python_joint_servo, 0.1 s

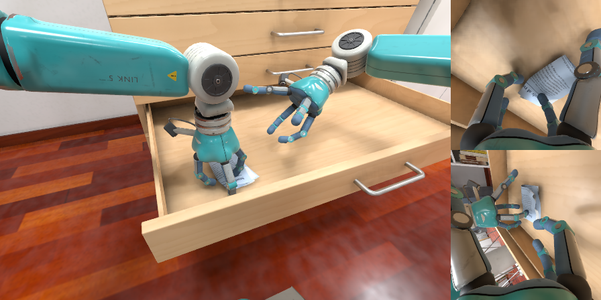R joints 35 58 -19 96 109 -73 140, 457 -249 373, -12 80 -59, -63 -52 -57, 114, tips 0 -102 102, 24 0 123, 0 25 123, -101 0 104. L joints 93 3 -83 69 -114 75 94, 428 -112 300, -3 -4 -100, 99 10 -3, 126, tips 0 96 109, 13 0 123, 0 -53 123, -38 0 123. Torso joints 17. Camera 164 -29 606, 72 -27 -64, -34 -94 0
right.servo_j([0.611, 1.005, -0.337, 1.681, 1.897, -1.273, 2.448])
right.gripper.move(0.114)
right.move_thumb(0.000, -0.102, 0.102)
right.move_index(0.024, 0.000, 0.123)
right.move_middle(0.000, 0.025, 0.123)
right.move_ring(-0.101, 0.000, 0.104)
left.servo_j([1.615, 0.061, -1.445, 1.201, -1.984, 1.318, 1.634])
left.gripper.move(0.126)
left.move_thumb(0.000, 0.096, 0.109)
left.move_index(0.013, 0.000, 0.123)
left.move_middle(0.000, -0.053, 0.123)
left.move_ring(-0.038, 0.000, 0.123)
torso.move(0.017)

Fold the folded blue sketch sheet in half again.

right.move_thumb(0.000, -0.103, 0.102)
right.move_index(0.025, 0.000, 0.123)
right.move_ring(-0.101, 0.000, 0.103)
left.servo_j([1.612, 0.060, -1.447, 1.200, -1.986, 1.316, 1.635])
left.move_thumb(0.000, 0.095, 0.109)
left.move_middle(0.000, -0.053, 0.124)
